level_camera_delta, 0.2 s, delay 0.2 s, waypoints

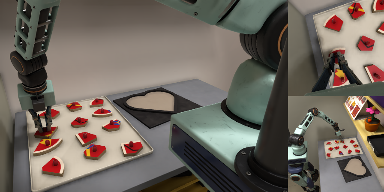R -347 406 636, -16 94 31, 89 0 45, 12. Base. Camera 1227, 1 41 91, 100 -2 0

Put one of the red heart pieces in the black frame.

R513471512500500499495 B501500500
